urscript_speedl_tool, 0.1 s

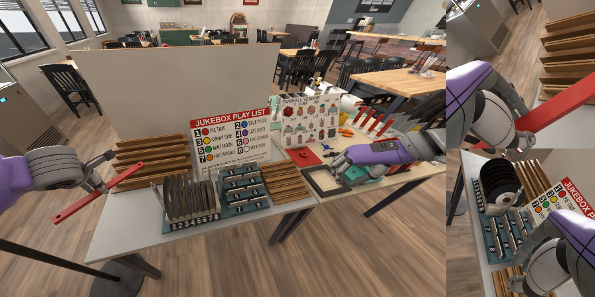R 335 337 240, -1 100 0, -90 -1 44, 14, tips 16 32 125, 21 61 126, 4 61 126, -13 62 122. L -389 412 269, 2 100 4, 80 1 -60, 21, tips 15 -27 124, 21 -63 125, 4 -63 125, -12 -62 121. Base. Head 6 42. Camera 640, 0 67 74, 100 0 0

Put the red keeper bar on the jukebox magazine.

speedl(in_tool([0.000, 0.000, 0.000, 0.00, 0.00, 0.00]), a=5) # right
rq_move(218) # right
set_thumb([0.000, 0.000, 0.000]) # right
set_index([0.000, 0.000, 0.000]) # right
set_middle([0.000, 0.000, 0.000]) # right
set_ring([0.000, 0.000, 0.000]) # right
speedl(in_tool([0.187, 0.133, -0.068, -0.02, 0.02, 0.66]), a=5) # left
rq_move(239) # left
set_thumb([0.000, 0.000, 0.000]) # left
set_index([0.000, 0.000, 0.000]) # left
set_middle([0.000, 0.000, 0.000]) # left
set_ring([0.000, 0.000, 0.000]) # left
set_base([0.000, 0.000, 0.00])
set_head([0.00, 0.00])
